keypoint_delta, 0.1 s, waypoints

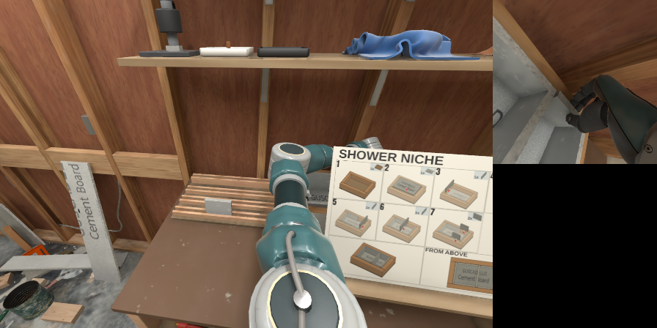R 463 478 643, 37 93 4, 6 -7 100, 9, tips 14 34 125, 21 58 126, 4 59 125, -13 53 122, -27 54 109. Base. Head -66 33. Camera 595, 0 55 84, 100 0 0

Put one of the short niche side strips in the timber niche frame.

R500502500500500495501500504t500499500i500502500m500501500r500501500l500501500 B500500500 E505501
